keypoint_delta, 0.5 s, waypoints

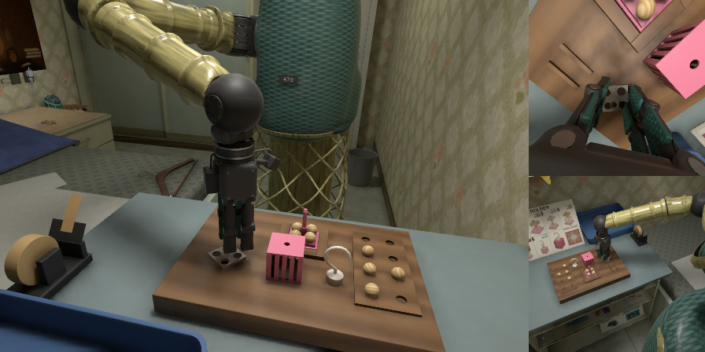R -42 334 484, 0 100 0, 28 0 -96, 32. Camera 417, 1 41 91, 100 -2 0

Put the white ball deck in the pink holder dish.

R500516500500500499500500499
